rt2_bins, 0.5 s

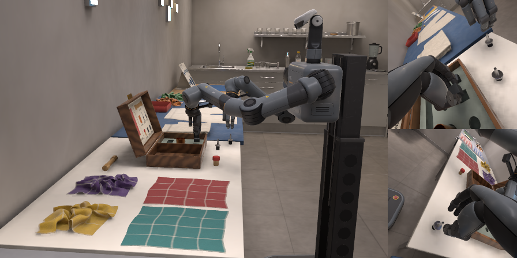R 374 -245 951, 1 1 -100, 31 95 1, 30, tips 17 23 123, 26 70 124, 6 70 125, -13 40 66. L 556 -149 936, -2 -1 -100, 13 99 -1, 21, tips 17 -25 123, 25 -63 124, 6 -63 124, -13 -42 56. Base. Camera 704 1974 1415, -6 -98 -21, -100 6 1

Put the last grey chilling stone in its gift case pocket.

0 128 128 128 128 128 128 173 128 128 128 128 128 128 128 128 128 128 128 128 130 126 114 127 128 126 238 128 128 128 128 128 128 128 128 128 128 128 128 128 128 128
